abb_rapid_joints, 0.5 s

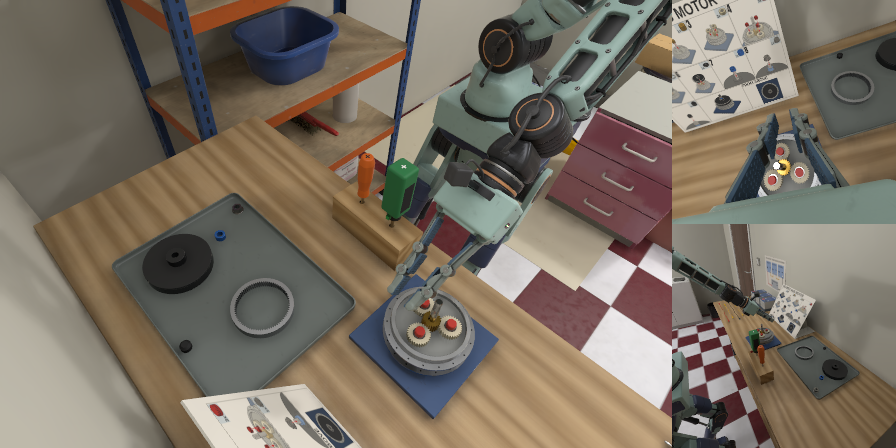R joints -81 34 -60 121 -38 -1 -102, 578 198 187, 74 -4 -67, -6 -100 0, 22. Torso joints 375. Base. Camera 874 339 697, -46 -45 -77, -72 69 2
MoveAbsJ [-81.1,33.9,-60.1,121.5,-38.0,-0.7,-101.8], vmax, fine, tool0;
g_MoveTo 21.8;
Set_torso [375.3];
Set_base [0.0,0.0,0.0];

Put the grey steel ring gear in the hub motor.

MoveAbsJ [-53.4,33.8,-40.7,111.3,-36.4,10.2,-103.1], vmax, fine, tool0;
g_MoveTo 81.9;
